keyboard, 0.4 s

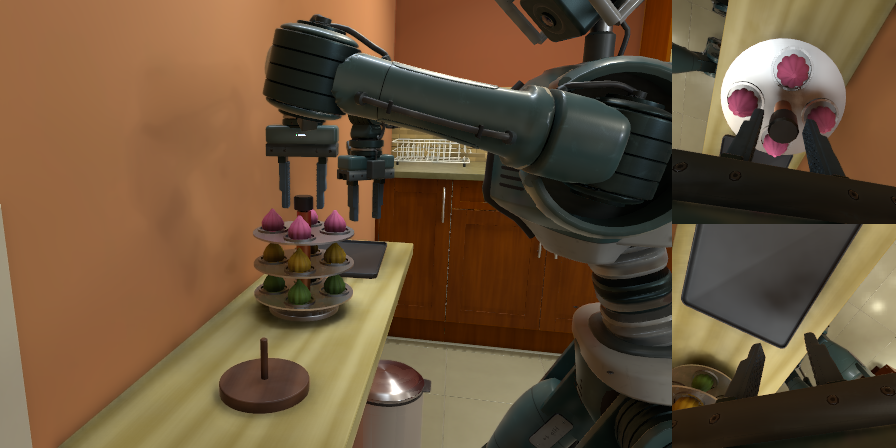R 63 206 1054, 1 100 -1, 86 0 52, 46. L -52 142 836, 0 100 1, -100 0 8, 45. Base. Camera 1188, 0 21 98, 100 -1 0

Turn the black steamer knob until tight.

L> d1 r2 w1 q35
